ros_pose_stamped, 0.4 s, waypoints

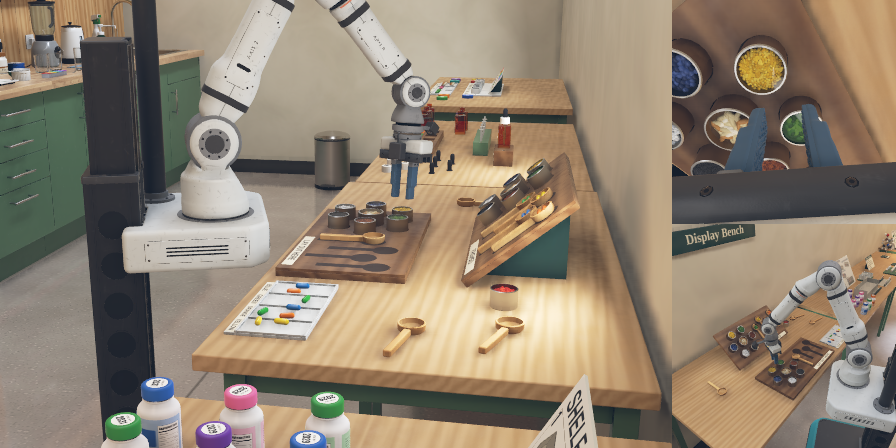R 475 9 91, -8 -8 -99, 68 -73 0, 28. Base. Camera 58 -1883 541, 13 96 -26, 99 -14 -1
pose: {position: {x: 0.4751, y: 0.0090, z: 0.0906}, orientation: {x: 0.929, y: 0.365, z: -0.053, w: 0.020}}
gripper: {position: 0.0282}
base: {forward: 0.0000, left: 0.0000, turn_left: 0.000}

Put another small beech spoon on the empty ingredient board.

pose: {position: {x: 0.5402, y: 0.0536, z: 0.0903}, orientation: {x: 0.807, y: 0.590, z: -0.033, w: 0.023}}
base: {forward: 0.0004, left: 0.0000, turn_left: 0.000}
